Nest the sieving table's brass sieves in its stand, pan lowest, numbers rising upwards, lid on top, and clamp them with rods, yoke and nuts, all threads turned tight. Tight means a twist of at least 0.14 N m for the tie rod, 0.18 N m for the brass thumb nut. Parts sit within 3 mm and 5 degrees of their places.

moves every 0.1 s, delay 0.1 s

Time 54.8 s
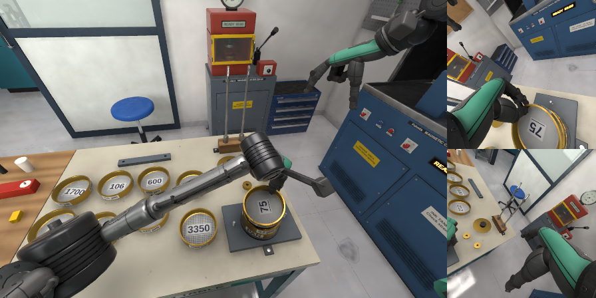C542 R569551362500600500434500576096t515488623i524605624m506606625r490540566l479539560e614551282 L537601325500600500443501418000t515460624i524448625m507448625r490458556l478459551e446578276

L499510499
L499511500
L500511500
L501509501
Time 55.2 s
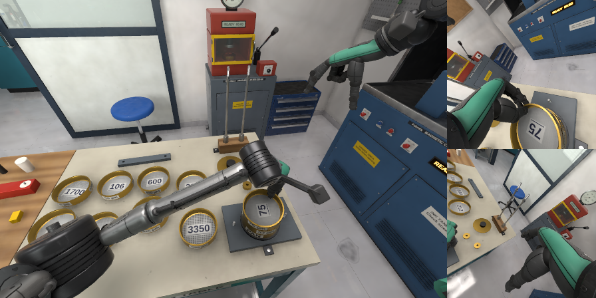C542 R569551362500600500434500576096t515488623i524605624m506606625r490540566l479539560e614551282 L537606325500600500443500418000t515460624i524448625m507448625r490458556l478459551e445578276

L503506503
L502503502
hold
hold
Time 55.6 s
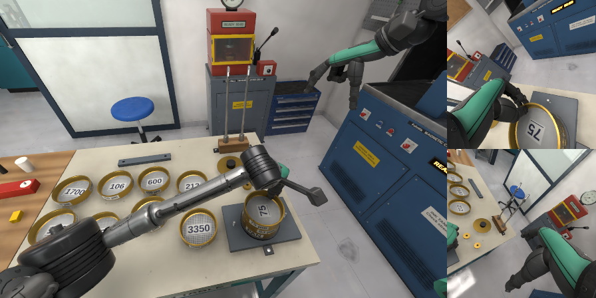C542 R569551362500600500434500576096t515488623i524605624m506606625r490540566l479539560e614551282 L538608326501600500443501418000t516459624i524448625m507448625r490458556l478459551e446579276

Lt502487495i498506498m499506497
L500501500t501495498i499502499m500502499
Lt500501500i500499500m500499500
L499500500t500501500i500499500
L499495500t500501500i500498500m500498500
L499489500t500502500i500498500m500498500
L494481501t500505500i500494500m500494500r500501501l500501501
